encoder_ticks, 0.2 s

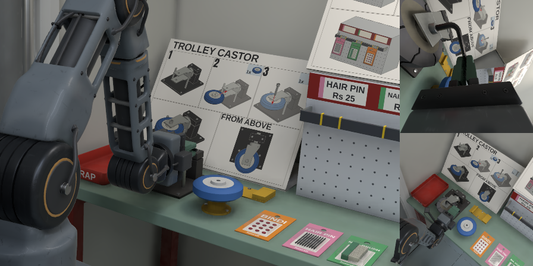R joints -12 37 130 8 -75 89, 569 86 927, 100 8 -3, 3 -1 100, 6. Torso joints 460. Camera -504 -614 1342, 81 51 -28, 54 -84 6
1907,2470,3524,2137,1192,3057,6,460

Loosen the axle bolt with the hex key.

1944,2473,3512,2040,1204,3074,0,460
